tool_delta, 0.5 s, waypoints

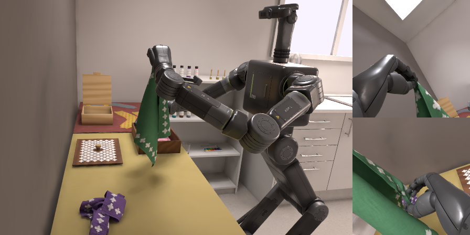R -87 366 1098, 16 26 -95, -99 0 -17, 25, tips 15 27 124, 24 67 126, 6 67 125, -10 40 66, -22 39 60. L -58 96 1065, -28 24 93, 7 97 -23, 0, tips 14 -40 125, 23 -48 125, 5 -49 126, -10 -43 56, -22 -42 51. Base. Camera 587, 2 28 96, 100 -7 0

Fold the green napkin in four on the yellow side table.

R500500500500500500491t500505500i500494500m500495500r500500500l500500500 Lt503480493i498508496m500509495r500500500l501501500 B500500500
